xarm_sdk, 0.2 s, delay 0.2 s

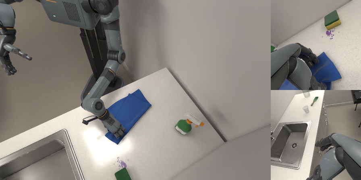R 476 -66 1264, 33 69 -65, 61 -68 -41, 96, tips 17 -13 122, 29 106 124, 6 107 125, -18 107 121. L 572 398 940, 2 5 -100, -34 -94 -5, 53, tips 17 -12 124, 27 -81 125, 6 -81 125, -16 -81 121. Camera 781 560 1890, -47 -11 -88, -28 96 3
right.set_servo_cartesian([476.5, -65.7, 1263.8, -147.7, -40.0, 19.8])
right.set_gripper_position(850)
right.move_thumb(16.8, -12.7, 121.9)
right.move_index(29.1, 105.9, 123.5)
right.move_middle(5.6, 107.0, 124.6)
right.move_ring(-18.0, 106.8, 121.1)
left.set_servo_cartesian([572.3, 398.2, 939.9, -177.1, -0.1, -20.0])
left.set_gripper_position(470)
left.move_thumb(16.8, -11.7, 123.7)
left.move_index(26.7, -81.4, 124.7)
left.move_middle(5.6, -81.3, 124.7)
left.move_ring(-15.6, -81.2, 121.2)

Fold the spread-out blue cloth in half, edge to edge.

right.set_servo_cartesian([476.4, -65.8, 1263.8, -147.7, -40.0, 19.8])
left.set_servo_cartesian([572.1, 397.3, 947.1, -177.1, -0.1, -20.0])
left.set_gripper_position(463)
left.move_thumb(16.7, -11.7, 123.8)
left.move_index(26.6, -81.4, 124.7)
left.move_middle(5.6, -81.7, 124.5)
left.move_ring(-16.1, -81.6, 121.3)
